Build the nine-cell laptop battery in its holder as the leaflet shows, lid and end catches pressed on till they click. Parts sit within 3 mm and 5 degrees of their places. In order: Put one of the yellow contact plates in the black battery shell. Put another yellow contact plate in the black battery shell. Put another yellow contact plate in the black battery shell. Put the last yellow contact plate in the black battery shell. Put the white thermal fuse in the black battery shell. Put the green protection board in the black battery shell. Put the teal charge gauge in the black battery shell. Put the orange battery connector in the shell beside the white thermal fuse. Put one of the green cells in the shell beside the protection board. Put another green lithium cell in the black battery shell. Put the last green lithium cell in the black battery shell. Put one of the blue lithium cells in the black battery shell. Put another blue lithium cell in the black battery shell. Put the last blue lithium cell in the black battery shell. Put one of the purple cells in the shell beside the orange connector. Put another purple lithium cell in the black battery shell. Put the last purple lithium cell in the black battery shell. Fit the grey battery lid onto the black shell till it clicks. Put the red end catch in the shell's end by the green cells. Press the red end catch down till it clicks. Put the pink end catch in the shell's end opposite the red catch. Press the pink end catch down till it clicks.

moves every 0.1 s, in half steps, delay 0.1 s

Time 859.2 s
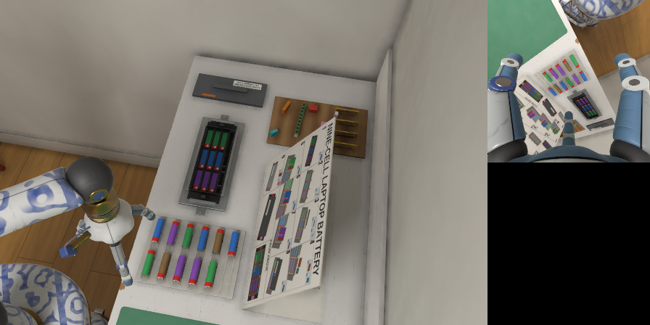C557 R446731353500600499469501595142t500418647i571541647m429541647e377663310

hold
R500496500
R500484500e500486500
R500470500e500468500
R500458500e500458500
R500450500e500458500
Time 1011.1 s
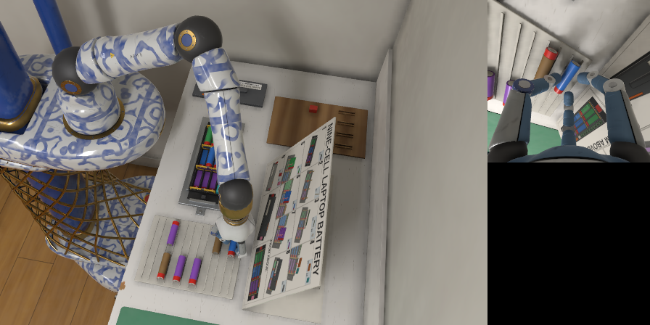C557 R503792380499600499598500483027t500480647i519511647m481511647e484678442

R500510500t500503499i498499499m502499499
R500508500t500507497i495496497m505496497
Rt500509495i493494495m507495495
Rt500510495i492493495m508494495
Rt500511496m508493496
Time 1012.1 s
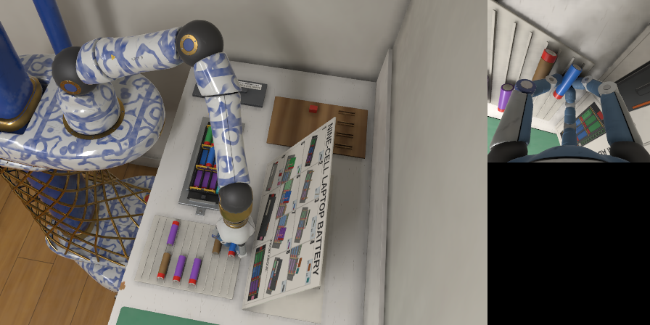C557 R503795380499600499599500483015t500481647i509510644m490509644e485680441

R497466509
R491450520
R481452549e481454547
R472464579e476450565
R465480601e468448570
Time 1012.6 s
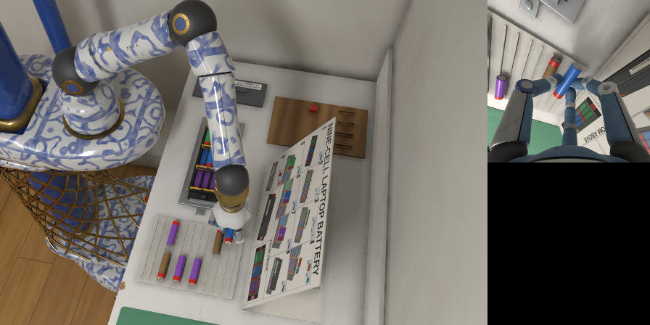C557 R500785387500600498599500483015t500481647i509509644m491509644e481672447

R461494611e464452570
R459500616e462458569
R459500616e458460565
R459502616e455464562
R457504616e453468560
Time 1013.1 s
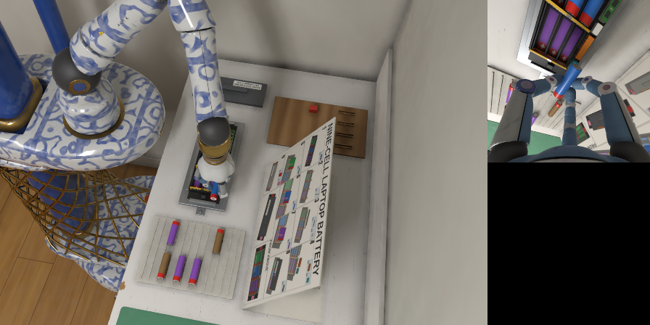C557 R490783418500600498599499483015t500481647i509509644m491509644e471659466

R459510614e456476553
R463514603e462484544
R473516575e478492530
R481516547e493500517
R492510524
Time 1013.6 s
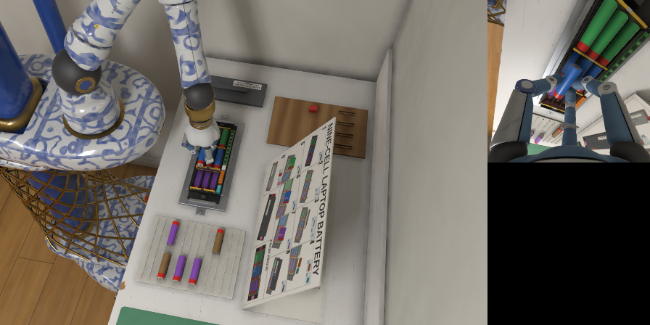C557 R481786443500600498599500483015t500481647i509509644m491509644e460652479

R499506508
hold
R500500498502502500500
hold
R500498500500500500500
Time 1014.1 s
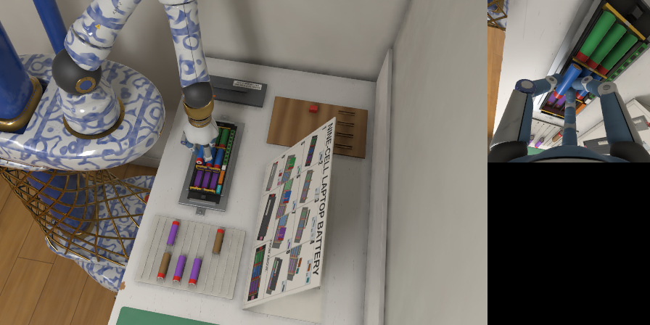C557 R480788445500600499598500482015t500481647i509509644m491509644e460653479

hold
hold
hold
R500502500
R500506500498500500500
R500508500
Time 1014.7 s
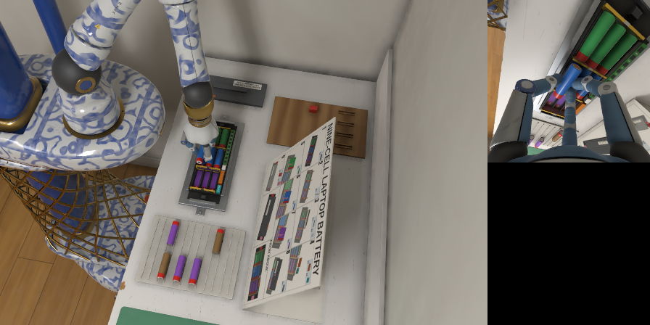C557 R480788445500600498598500482015t500481647i509509644m491509644e460653479

R500508502498500500500
R500508500
R500508500
R500506500
hold
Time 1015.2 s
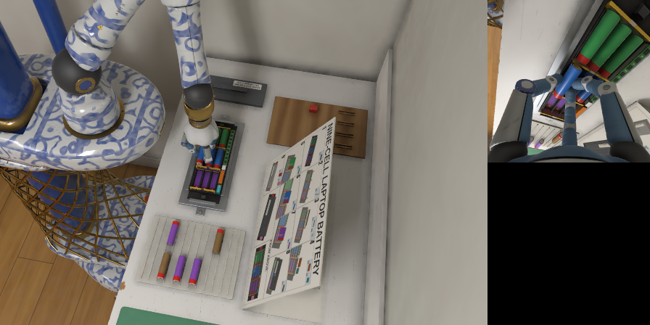C557 R480790446499600497598500482015t500481647i509509644m491509644e462655480

R500500500
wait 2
Rt500509496i498495498m502495498
R500496500t500501498i505499500m495499500
R500492500t500493499i514504502m486504502
R500486500t500490500i516506503m484506503
R499476496500504500500t500491500i514506502m487506502
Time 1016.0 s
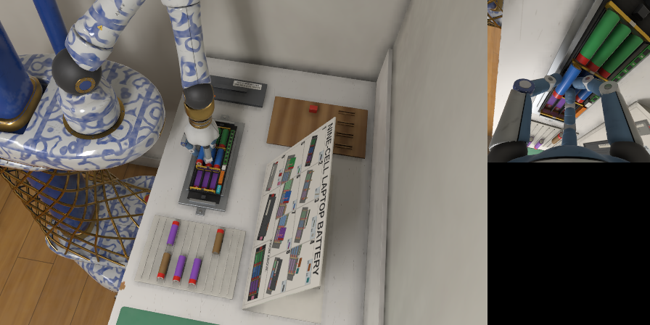C557 R480790446499600497598500482021t500478646i514510644m486510644e462654480

R497472492500512500500i507503501m494503501
R493480479498532502500t500499500
R490492463498556502500
R488498451498574500500e523520503
R487500443498586500500e529524502
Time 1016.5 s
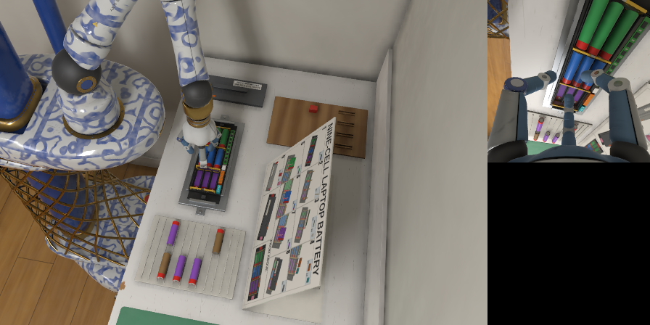C557 R479785441498600497591500459044t500470646i526515646m474515647e459653481

R483500442498590500500e532526495
R481500440498590500500e533526489
R479500441498592500500e534526485
R479500441498592500500e535528480
R479500441498590500500e537530478
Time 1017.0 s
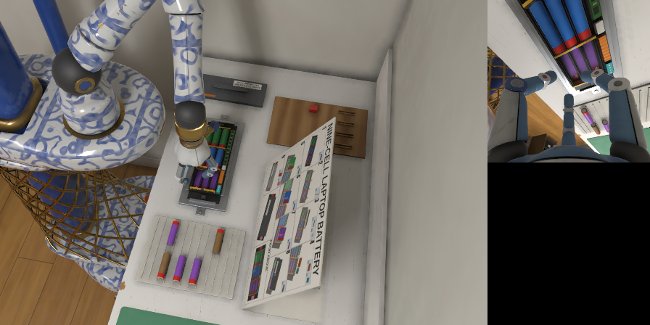C557 R474785425496600498530499405044t500470646i526515646m474515647e468660479

R481500442498590500500
R483500442496592499500
R481500440496590499500
R481500440498590498500e532532461
R481500440500590498500e532534459
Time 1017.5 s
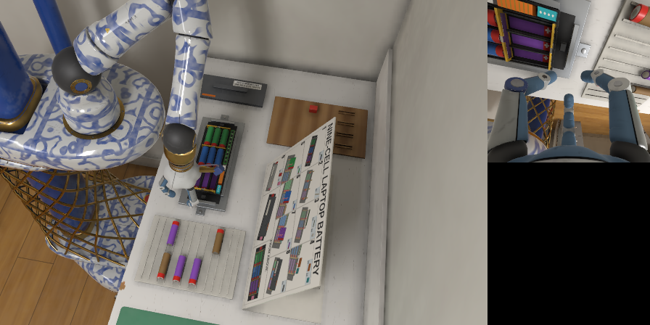C557 R468785410495600499447497415044t500470646i526515646m474515647e477667470

R481502440498590498500e527532453
R481504440498592498500e523530450
R481508444498588498500e520532448
R482514448498580498500e519532451
R488516461498560498500e512528460
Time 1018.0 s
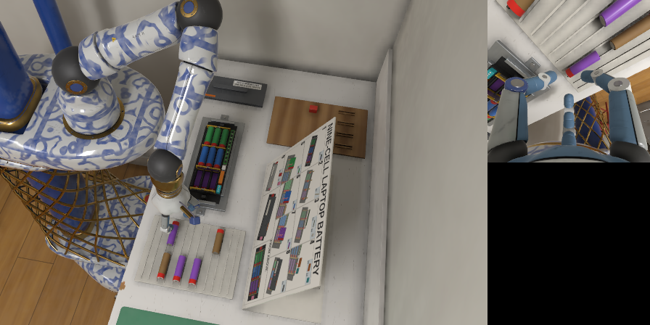C557 R463786394497600501401497484044t500470646i526515646m474515647e484676457

R492516475500538498500e508520472
R496510488500520498500
hold
R500502502
hold
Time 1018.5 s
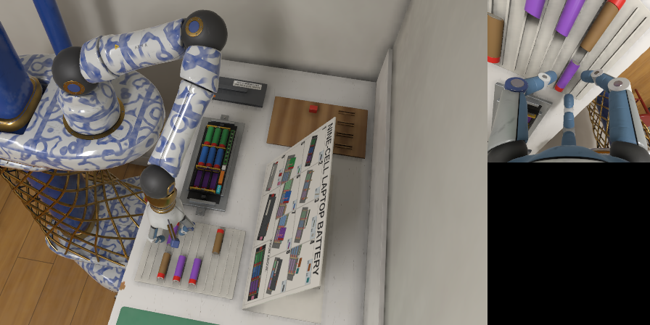C557 R461789387499600501402499518044t500470646i526515646m474515647e486681450

R500500500
hold
hold
R498506500t500502500i498499500m502499500
R498514500t500508500i493496500m507496500
R498520500t500511500i490495500m510494500
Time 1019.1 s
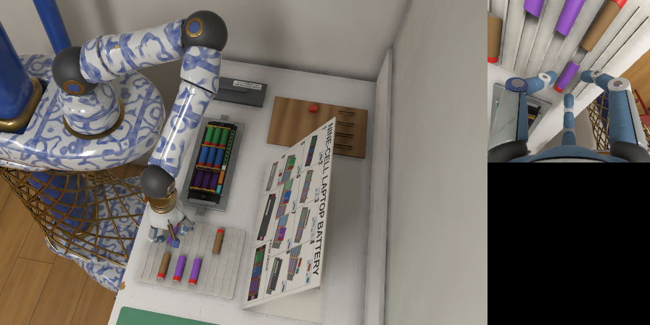C557 R461790388499600501402499517042t500471646i525515646m475515647e487681450

R498522500t500511500i490494500m510494500
R500516500t500502499i497498499m504498498
R500510500t500504498i494497497m506496497
Rt500506497i494496496m506495496
Rt500508497i493495496m508495496
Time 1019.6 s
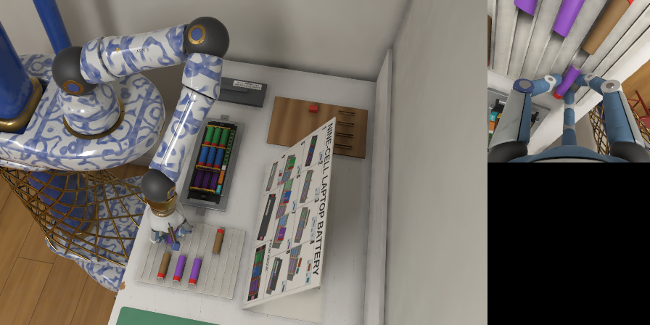C557 R461794388499600501402499517022t500479646i515510645m485510645e488684448

Rt500509497i494495497m507494496
Rt500509496i494494497m507493496
Rt500510496i495493497
hold
Rm504492497
Ri495494497m506493497
R500500500
R500494500
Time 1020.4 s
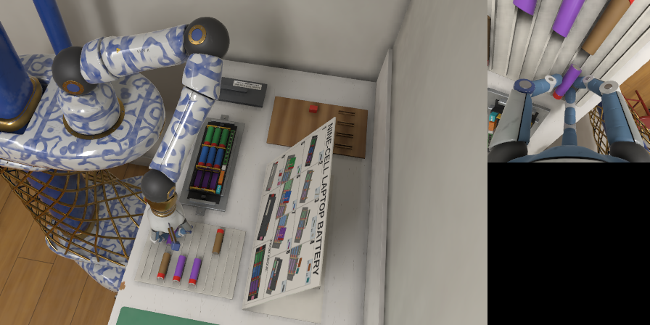C557 R461794388499600501402499517017t500480646i511510644m490510644e488684448

R500484500
R500466502500494500500
R503452506500484500500e490470528
R511454517500462502500
R520466527500440502500
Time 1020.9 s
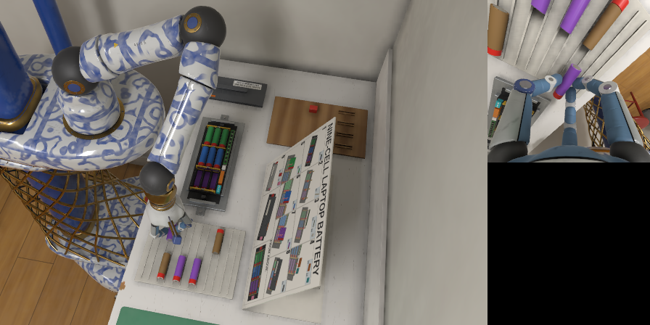C557 R461786389499600501400499508015t500480646i510509643m491509644e486679451

R526482534500422502500
R526492536500414502500e484476537
R526498538500412500500e483476535
R527500540502410500500e483476531
R526500538502410500500e482476527
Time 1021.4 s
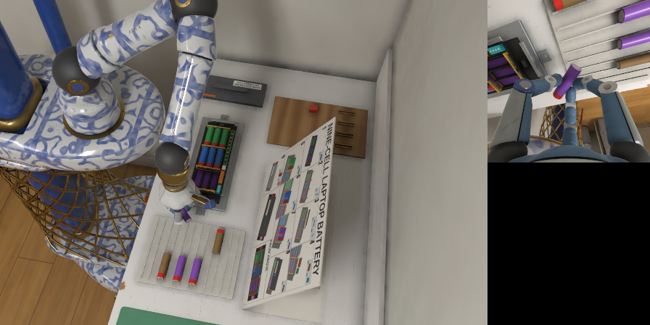C557 R468783398497600499422497437015t500480646i510509643m491509644e481671461

R526500538502410502500
R526500538500410500500
R528498538500410500500
R526498538502410500500e478478518
R526500538502410500500
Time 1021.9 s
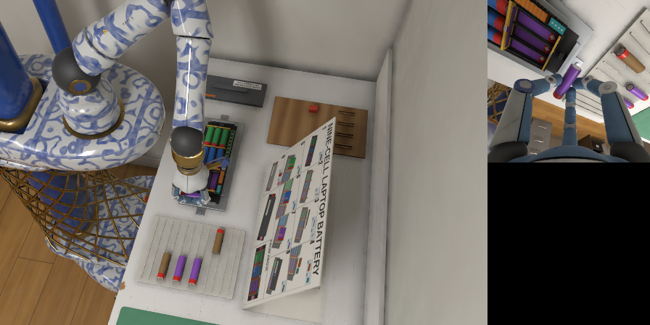C557 R476783409497600498497498400015t500480646i510509643m491509644e475664468

R526500538502412500500
R526498538502412500500
R528500538502410500500e481480505
R528502538502410500500e485484504
R526508536502412498500e490486498
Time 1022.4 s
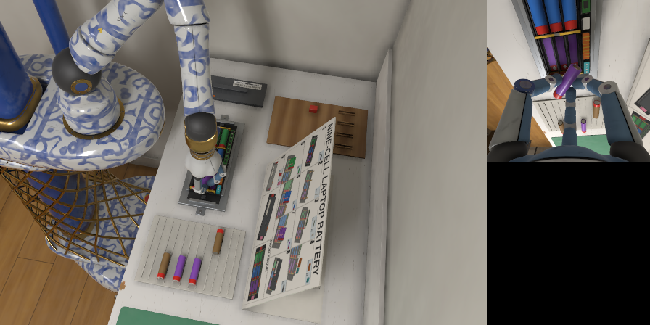C557 R483783419498600498573500432015t500480646i510509643m491509644e469658470

R523514533502420498500e495490491
R518516524500440500500
R511514517500462500500
R505510509502482500500
hold
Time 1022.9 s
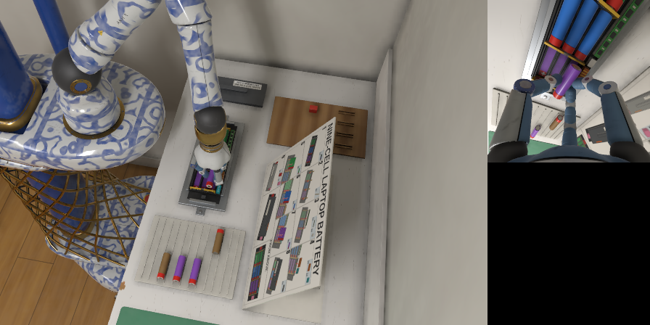C557 R488787426499600499598500482015t500480646i510509643m491509644e468657469

R500502498500500500500
hold
hold
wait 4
R498500500
R498504500
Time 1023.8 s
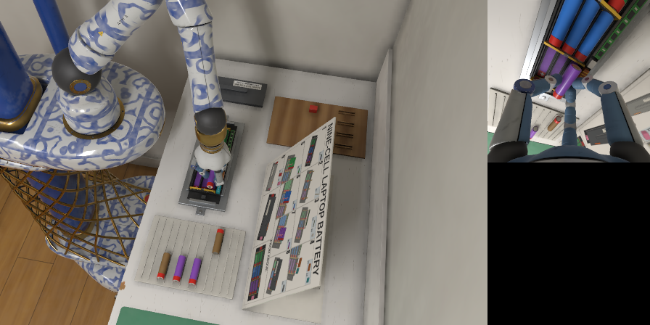C557 R488788426499600499598500483015t500480646i510509643m491509644e469657468

R498508500498502500500
R500510500
R500508500
R500508500
R500506500
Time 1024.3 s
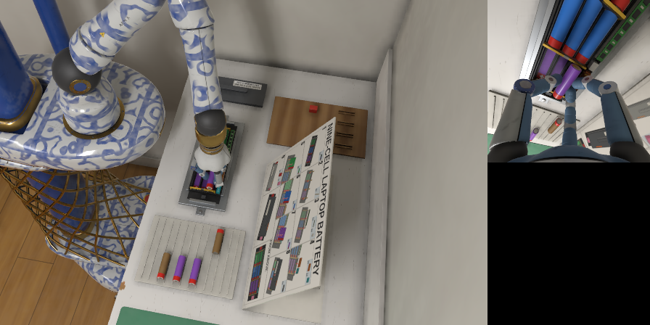C557 R488790426499600498598500482015t500480646i510509643m491509644e470658468

hold
hold
Rt500509496m503495497
R500498500t500505498i502498500m498497499
R500492500t500496499i510502502m489502501
R498484500t500491500i515505503m484506503
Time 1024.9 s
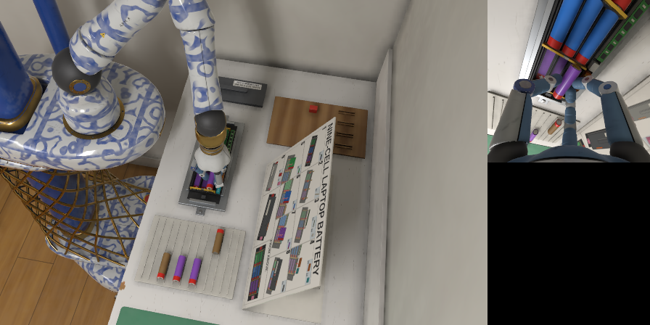C557 R488790426499600498598500482016t500480646i511509643m491509643e471659468

R497476494t500490501i515506503m484506503
R496474485t500494501i509505502
R490482459i504502501m496502501
R481492430
R473498403e516510437
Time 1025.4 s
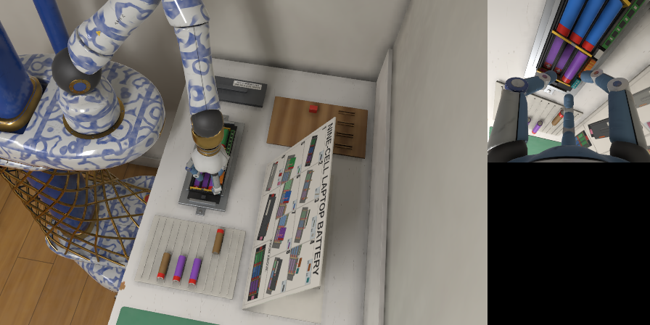C557 R486785420499600498598500482044t500470647i526515647m474515647e468656466

R467500390e519514428
R466498386e516518423
R466500386e512520419
R466502386e510524420
R468502388e506528420
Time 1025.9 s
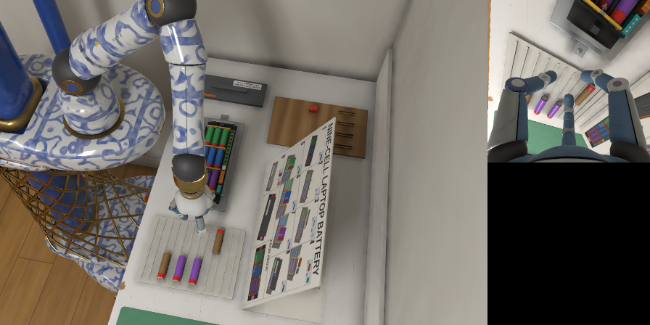C557 R477785390499600499598501482045t500470647i526515647m474515647e472660446

R467508390e504534420
R470514399e502536423
R478516424e501532439
R486514452e500524462
R492510477
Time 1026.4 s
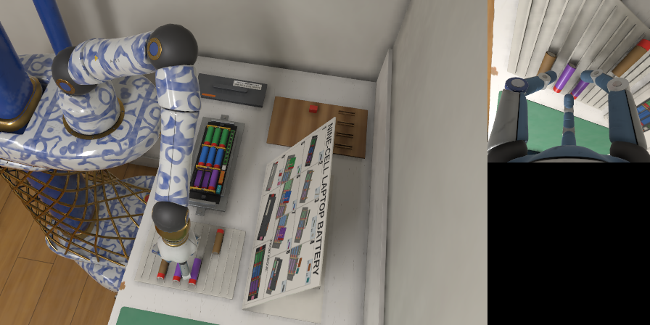C557 R469788365499600499598501482045t500470647i526515647m474515647e473668425

hold
R500502500
hold
hold
hold
hold
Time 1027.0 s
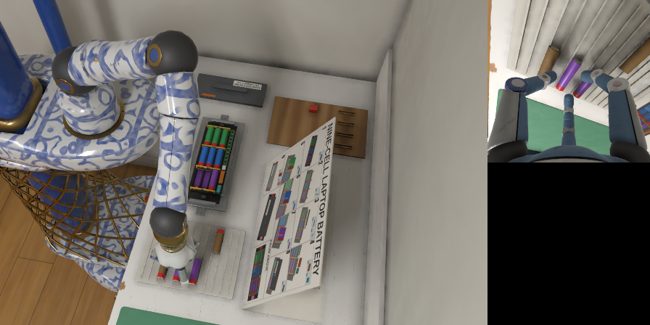C557 R469789363499600499598501482045t500470647i526515647m474515647e473670423

R502506502t500506500i495497500m505497500
R502514502t500511500i490494500m510494500
R502522502502498500500t500512500i489494500m511493500
R502524502t500503499i495498498m505497498
R502518500t500506497i491495496m509495496
R502512500t500507497
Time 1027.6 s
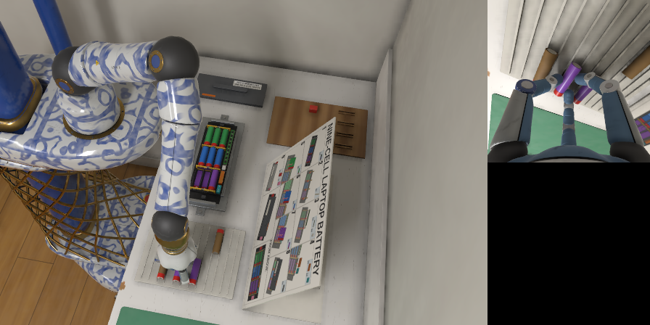C557 R469794363499600499598501483023t500480647i516510647m484510647e474673421

Ri493495497m507495497
Rt500508497i494495497m506495497
Rt500509497i494494497m506494497
Rt500510496i493494496m507494496
hold
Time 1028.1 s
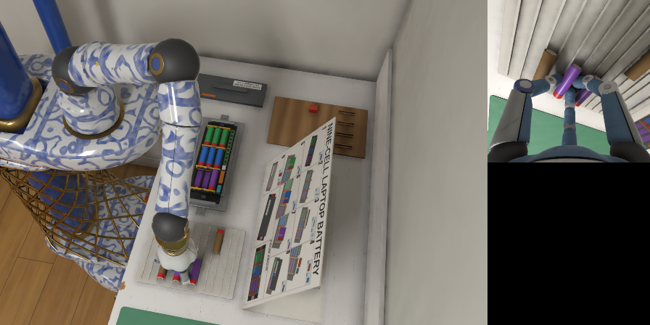C557 R469794363499600499598501483017t500480646i511509644m489509644e474673421

hold
R502498500
R502488502
R501468508
R503450520
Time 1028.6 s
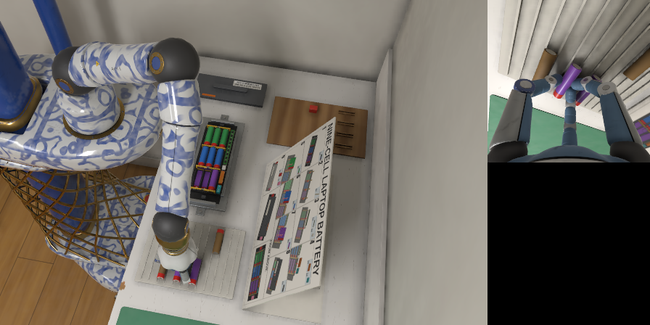C557 R470794364499600499598501483013t500481646i508509643m492509643e474672421

R508450549e495458556
R516464576500500500500e497458571
R519480598e494460576
R521494608e492464576
R522500614e490470577
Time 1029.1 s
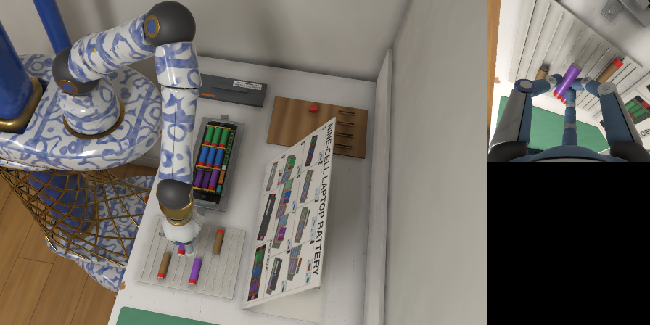C557 R473783379500600499598500483013t500481646i508509643m492509643e471661436

R522500614e487474575
R522502614e485478573
R522504612e483482572
R523508608e486488567
R520514600e489496558
